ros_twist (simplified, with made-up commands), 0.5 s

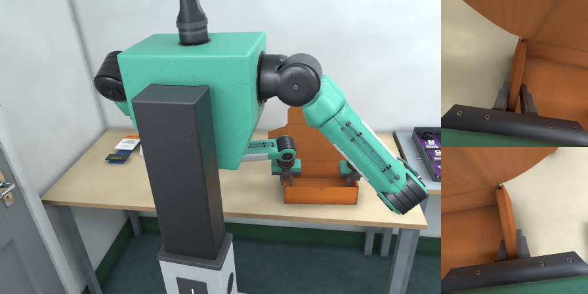R 479 -421 21, 28 4 -96, 15 -99 0, 9. L 437 -170 33, 32 3 -95, 15 -99 2, 21. Base. Camera -790 -344 925, 82 29 -50, 29 -95 -9

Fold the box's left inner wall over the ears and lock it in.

right_twist: {linear: {x: 0.000, y: 0.000, z: 0.000}, angular: {x: 0.00, y: 0.00, z: 0.00}}
right_gripper: {position: 0.000}
left_twist: {linear: {x: 0.000, y: 0.000, z: 0.000}, angular: {x: 0.00, y: 0.00, z: 0.00}}
left_gripper: {position: 0.001}
cmd_vel: {linear: {x: 0.000, y: 0.000}, angular: {z: 0.000}}
